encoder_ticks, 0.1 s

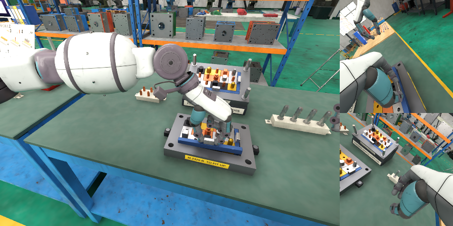R joints 147 78 -95 130 78 -72 45, 624 -301 172, 0 0 -100, 98 18 0, 23, tips 21 37 153, 33 79 155, 9 80 155. L joints 126 47 -88 118 107 -54 -22, 607 3 76, -2 -7 -100, -3 100 -7, 14, tips 22 -34 153, 24 -80 154, 9 -56 79. Torso joints 281. Base. Camera 261 25 423, 76 23 -61, 29 -96 0
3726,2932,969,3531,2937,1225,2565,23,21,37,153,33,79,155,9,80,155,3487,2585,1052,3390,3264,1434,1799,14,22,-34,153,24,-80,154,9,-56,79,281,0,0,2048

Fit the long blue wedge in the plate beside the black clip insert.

3723,2932,967,3532,2934,1227,2566,23,21,36,153,33,79,155,9,80,154,3493,2579,1040,3386,3262,1431,1803,0,24,-53,147,26,-61,149,9,-56,79,283,0,0,2048
